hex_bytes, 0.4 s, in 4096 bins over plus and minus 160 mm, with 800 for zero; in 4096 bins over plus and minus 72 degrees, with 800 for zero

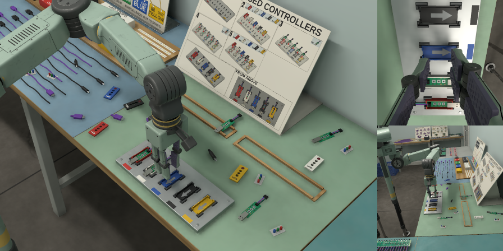R -49 940 843, 1 100 0, -73 1 -69, 28. Base. Camera 1006, 0 69 72, 100 0 0

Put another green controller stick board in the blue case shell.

71E32080D83F7FE7FCB94800800800
